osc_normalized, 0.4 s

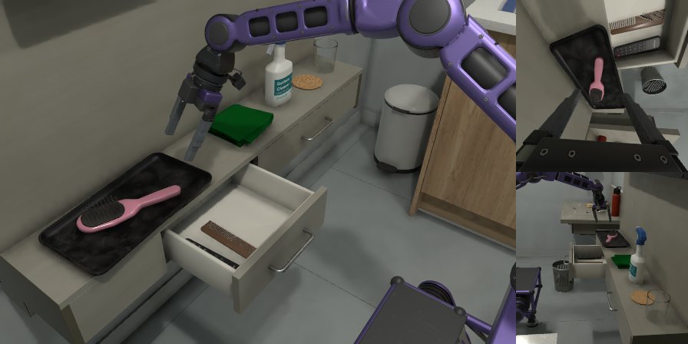R 732 99 285, 27 37 -89, -93 35 -13, 80. Camera 128 635 828, 47 -63 -62, -80 -60 0

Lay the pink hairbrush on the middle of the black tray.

done
